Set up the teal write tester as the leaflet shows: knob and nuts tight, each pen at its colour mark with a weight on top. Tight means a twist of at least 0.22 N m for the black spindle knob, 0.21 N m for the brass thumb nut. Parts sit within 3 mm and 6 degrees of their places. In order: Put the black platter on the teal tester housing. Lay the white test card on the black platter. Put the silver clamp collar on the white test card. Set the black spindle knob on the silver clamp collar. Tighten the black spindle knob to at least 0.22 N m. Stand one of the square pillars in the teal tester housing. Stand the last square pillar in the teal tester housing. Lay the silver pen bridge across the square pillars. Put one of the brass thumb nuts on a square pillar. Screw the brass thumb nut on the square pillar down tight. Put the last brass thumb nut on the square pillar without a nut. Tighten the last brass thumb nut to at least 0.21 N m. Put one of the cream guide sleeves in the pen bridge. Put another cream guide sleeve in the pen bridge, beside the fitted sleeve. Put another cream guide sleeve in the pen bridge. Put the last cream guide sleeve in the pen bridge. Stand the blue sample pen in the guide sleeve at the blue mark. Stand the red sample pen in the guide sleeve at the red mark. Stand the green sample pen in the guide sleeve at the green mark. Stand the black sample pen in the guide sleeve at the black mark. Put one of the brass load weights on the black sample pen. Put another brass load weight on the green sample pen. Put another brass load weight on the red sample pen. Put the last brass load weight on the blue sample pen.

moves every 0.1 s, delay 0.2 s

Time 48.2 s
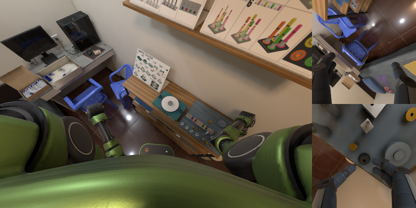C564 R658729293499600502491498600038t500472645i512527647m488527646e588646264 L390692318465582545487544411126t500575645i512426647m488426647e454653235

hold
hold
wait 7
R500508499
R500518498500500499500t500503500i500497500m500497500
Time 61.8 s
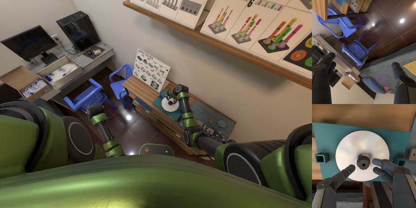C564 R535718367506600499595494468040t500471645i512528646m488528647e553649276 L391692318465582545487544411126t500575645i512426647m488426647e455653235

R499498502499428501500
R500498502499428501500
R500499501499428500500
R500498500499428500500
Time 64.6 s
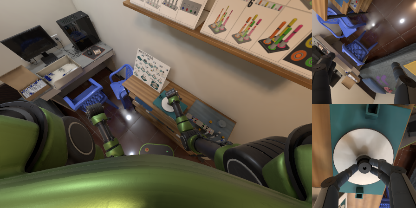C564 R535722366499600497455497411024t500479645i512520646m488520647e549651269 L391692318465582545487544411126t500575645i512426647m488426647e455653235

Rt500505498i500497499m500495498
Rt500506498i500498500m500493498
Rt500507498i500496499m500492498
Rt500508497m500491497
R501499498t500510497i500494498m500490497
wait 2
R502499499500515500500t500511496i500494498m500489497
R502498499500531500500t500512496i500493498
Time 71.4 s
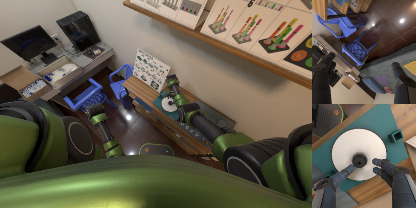C564 R535718368496600503443495582041t500470645i512527646m488528646e544634300 L391692318465582545487544411126t500575645i512426647m488426647e455653234

R502499496501427498500
R502500496501427499500
R502499495501427499500
R502499496501427499500
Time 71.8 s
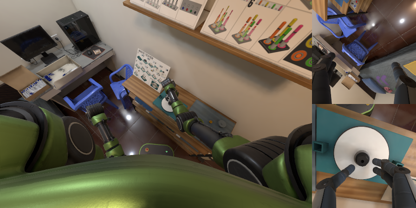C564 R535718367495600499400495502041t500470645i512527646m488528646e543642288 L391692318465582545487544411126t500575645i512426647m488426647e455653235

R501500496501428499500
R501503497502433499500
R501507497502441500500t500504500i500497500m500497500
R501511498502458500500i500498500
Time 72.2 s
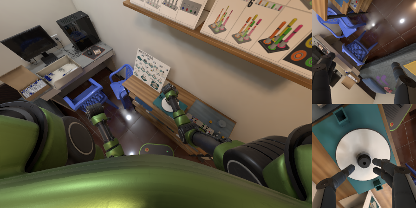C564 R535719366498600496430496429041t500470645i512527646m488528646e546649275 L391692318465582545487544411126t500575645i512426647m488426647e455653235

R501513498502474500500t500510497i500492498m500492498
Rt500505500i500496500m500495500
R500505499i500496501
R500501499500499501500t500501501i500498501m500497501
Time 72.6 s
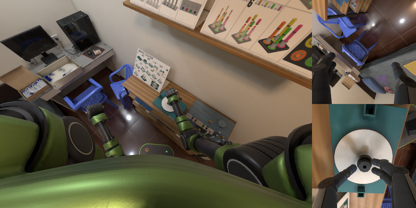C564 R536722366499600497454497411027t500478644i512522646m488522646e548651269 L391692318465582545487544411126t500575645i512426647m488426647e455653235

Rt500503501i500496501m500496501
Rt500504499i500496499m500497499
Rt500513496i500490497m500490497
Rt500513495m500490496
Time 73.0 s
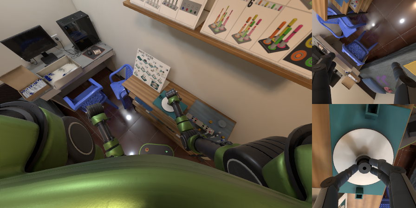C564 R535723366499600496455496411023t500479645i512519647m488520647e549651269 L391692318465582545487544411126t500575645i512426647m488426647e455653235

Rt500508497i500496498m500494498
R501499499500508500500t500509497i500495499m500493498
R501499499500522500500
R502499499500541500500
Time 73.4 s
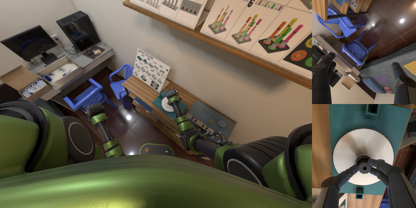C564 R536723366498600496451496413020t500481645i512517646m488519646e549651269 L391692318465582545487544411126t500575645i512426647m488426647e455653235

R502499499500558500500t500510497i500494498m500491497
R502499498500569499500
R502498498500574499500
R502498498500576499500
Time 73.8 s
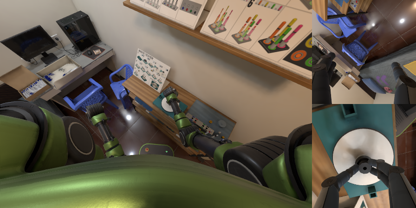C564 R536723366496600497413495451020t500481645i512517646m488519646e546648277 L391692318465582545487544411126t500575645i512426647m488426647e455653235

R502498498500577499500t500510497i500492498m500490497
R502498498499577499500t500511496i500491497m500489496
R501498498499577499500
R501498498499577500500t500510496i500491497
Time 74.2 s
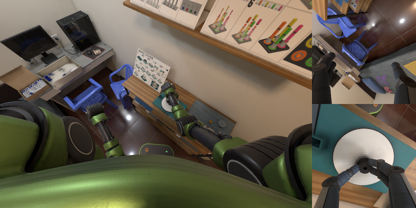C564 R536723365496600502407495537020t500482644i512518646m488519646e543641290 L391692318465582545487544411126t500575645i512426647m488426647e455653235

R501498498499577500500
R501498498499577500500t500509497i500492498m500490497
R501498498499577501500
R501499498499577501500
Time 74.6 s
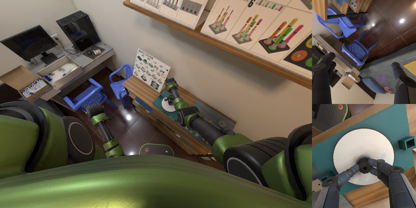C564 R535723365500600504480496598020t500482644i512518646m488519646e545635299 L391692318465582545487544411126t500575645i512426647m488426647e456653234

R500499499500578501500
R501499499500578501500
R501499499500578502500t500508497i500493497m500491497
R501499499500578502500
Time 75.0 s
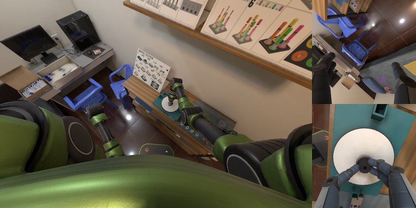C564 R535723365504600503563495578020t500481645i512517646m488519646e551638296 L391692318465582545487544411126t500575645i512426647m488426647e456653234

R501499499501578502500i500494498m500492498
R501499499501578501500m500493498
R501499499501578501500t500510497i500494498m500492498
R501499499501577501500
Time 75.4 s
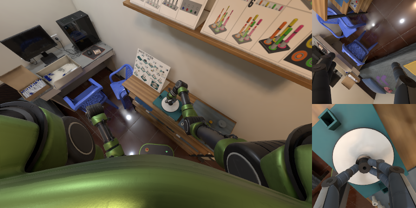C564 R535723365505600499600495500020t500480645i512517646m488518646e553646283 L391692318465582545487544411126t500575645i512426647m488426647e455653234

R501499499502576501500
R502499499503571501500
R502499498503562501500i500496499m500494498
R501500498503547501500t500506498i500498499m500497499
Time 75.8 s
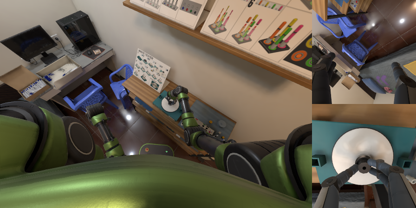C564 R535723366504600496572494431020t500480645i512516646m488517646e553651271 L391692318465582545487544411126t500575645i512426647m488426647e455653234

R501500498502529500500t500501500i500500499m500499500
Rt500499500i500502500m500501500
Rt500498500i500503500m500503500
Rt500497500i500504501m500504500
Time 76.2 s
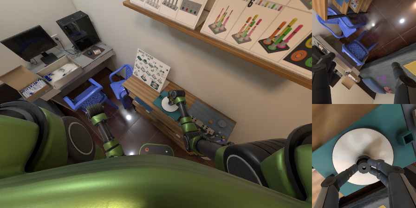C564 R535723366501600496538496408022t500478646i512517645m488518646e552652267 L391692318465582545487544411126t500575645i512426647m488426647e455653235

Rt500494500i500509501m500509500
Rt500492500i500509501m500508500
R500499500t500494500
Rt500498500i500504500
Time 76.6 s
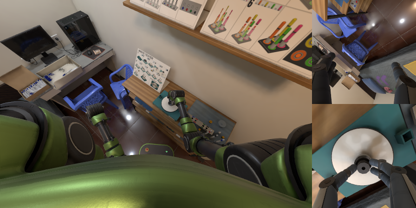C564 R535723366502600496537496407038t500471646i512525647m488526646e552652267 L391692318465582545487544411126t500575645i512426647m488426647e455653235

R500498500m500502500
R500493500500494500500m500501500
R500488500500486500500
R500486500500471500500
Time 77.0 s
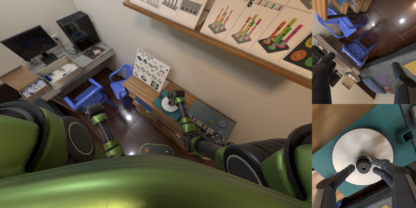C564 R535722366502600496540496408041t500470646i512528647m488528646e552652267 L391692318465582545487544411126t500575645i512426647m488426647e455653235

R500487500500457500500
R500491501500444500500
R499495502500435501500
R499498503500430501500
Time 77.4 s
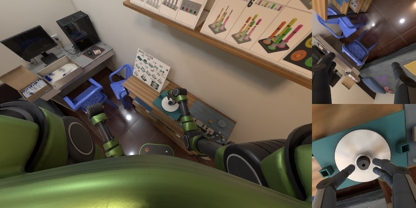C564 R535719366504600497573495432041t500470646i512528647m488528646e553651270 L391692318465582545487544411126t500575645i512426647m488426647e455653235

R498498503500428502500
R499498503500428501500
R499498502499428501500
R500499502499427501500
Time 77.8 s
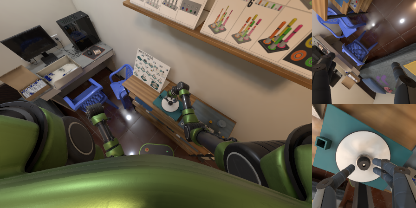C564 R535718367505600501600495506041t500470646i512528647m488528646e554646283 L390692318465582545487544411126t500575645i512426647m488426647e455653235

R500499501499427501500
R500498500499428500500
R500498499499428500500
R500498499499428499500
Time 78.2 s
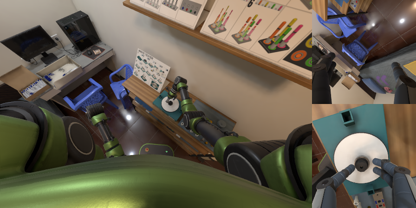C564 R535718368501600504553496584041t500470646i512528647m488528646e551638297 L390692318465582545487544411126t500575645i512426647m488426647e455653235

R501499499499427499500
R501499498499427499500
R501499497499427499500
R502498497500428499500
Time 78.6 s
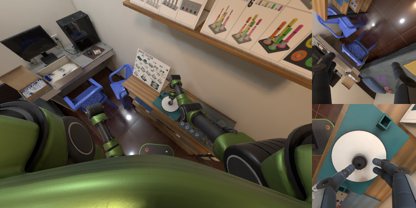C564 R535718368498600504483496598041t500470646i512528647m488528646e546632303 L391692318465582545487544411126t500575645i512426647m488426647e455653234

R502499497500428499500
R502499496500428499500
R502499496501427499500
R502499496501427499500
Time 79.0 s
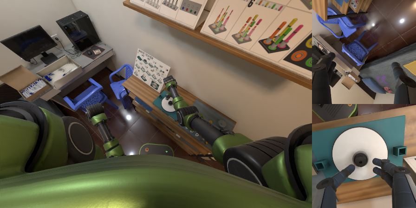C564 R535718368495600501416495554041t500470646i512528647m488528646e542637296 L391692318465582545487544411126t500575645i512426647m488426647e455653235

R502499495501427499500
R502499495501427499500
R502500496502428499500
R501503497502433499500
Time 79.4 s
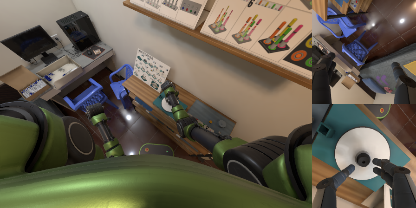C564 R535718367496600497404495473041t500470646i512528647m488528646e544646281 L391692318465582545487544411126t500575645i512426647m488426647e455653235

R501506497502440500500t500504500i500497500m500497500
R501510498502456500500t500505499
R501513498502472500500t500503500i500498500m500498500
R500511499501486500500t500505500i500495500m500495500
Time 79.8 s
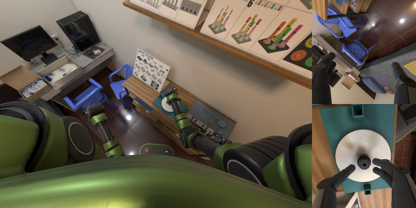C564 R536720366499600496448496415035t500474645i512526647m488526646e548650271 L391692318465582545487544411126t500575645i512426647m488426647e455653235

R500506499501495501500i500495500
R500502499t500505500m500495500
Rt500505500i500495500m500495500
Rt500501500i500499500m500499500
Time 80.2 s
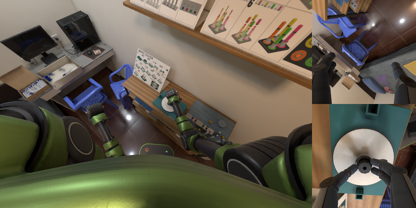C564 R535723366499600497455497411026t500478645i512521646m488521646e549651269 L391692318465582545487544411126t500575645i512426647m488426647e455653235

Rt500508497i500494498m500495498
Rt500513495i500491497m500491497
Rt500513495i500491497
R501499499500507500500t500515494i500490497m500490497
R501498499500521500500m500489496
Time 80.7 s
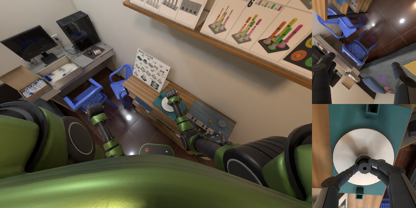C564 R535723366498600497454497411021t500481645i512518646m488519646e549651269 L391692318465582545487544411126t500575645i512426647m488426647e455653235

R501498499500538500500t500515494i500489496m500488496
R502498499500556500500t500515494
R502498498500567500500
R502498498500574499500
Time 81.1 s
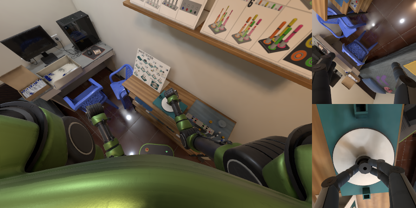C564 R536723366496600498420495441020t500481644i512517646m488519646e547649273 L391692318465582545487544411126t500575645i512426647m488426647e455653235

R502498498499576499500
R502498498499577499500
R502498498499577499500
R501498497499577499500
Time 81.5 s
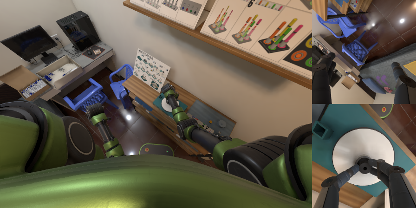C564 R536723365495600501401495513020t500482644i512518646m488519646e543643287 L391692318465582545487544411126t500575645i512426647m488426647e455653235

R501498498499577499500
R501498498499577500500
R501497498499577500500
R501498498499577501500
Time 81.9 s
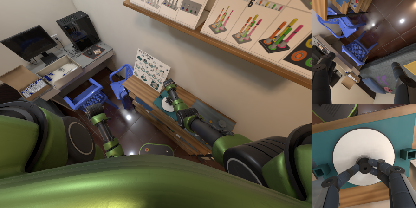C564 R535723365498600504447496585019t500482644i512518646m488519646e544636298 L391692318465582545487544411126t500575645i512426647m488426647e455653235

R501498498499577501500
R501498499500578501500
R501498499500578501500
R501498499500578502500
